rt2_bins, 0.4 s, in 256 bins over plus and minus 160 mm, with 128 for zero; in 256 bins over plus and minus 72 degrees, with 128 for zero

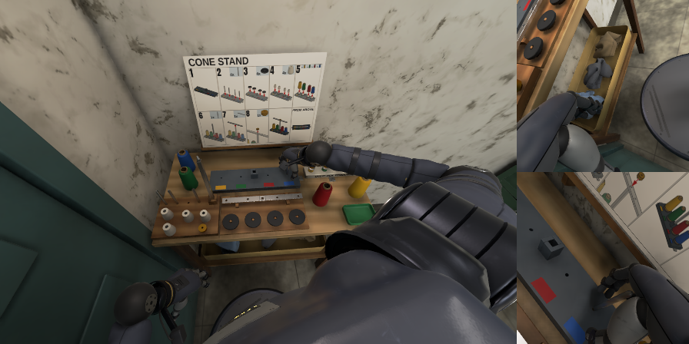R 448 -392 64, 1 -1 -100, 99 -15 1, 52, tips 15 14 124, 24 80 125, 7 80 126, -10 40 66, -22 39 60. L 267 97 -22, -13 25 -96, -34 90 28, 96, tips 15 12 123, 21 -106 124, 4 -106 125, -13 -107 122, -28 -104 102. Base. Head -33 52. Camera 113 -41 661, 52 -33 -79, -54 -84 0

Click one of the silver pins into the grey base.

0 126 129 112 129 129 128 117 128 128 128 128 128 128 128 128 128 128 128 128 128 128 128 128 128 128 128 128 128 0 128 128 128 128 128 128 128 128 128 128 128 128 128 128 128 128 128 128 128 128
